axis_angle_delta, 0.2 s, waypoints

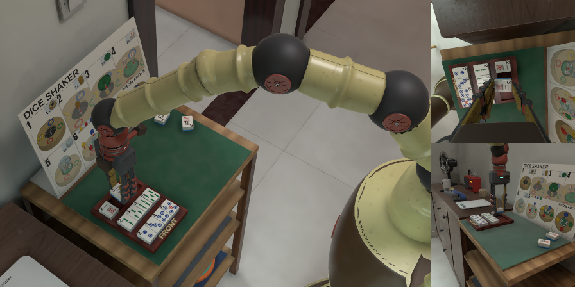R 726 188 83, 0 0 -100, 97 -25 0, 41. Camera 197 887 1396, 23 -56 -79, -90 -42 4

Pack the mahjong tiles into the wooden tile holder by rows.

position: 0.7 0.7 -0.4; rotation: -0.01 -0.11 0.99 5.5; gripper: 3.5
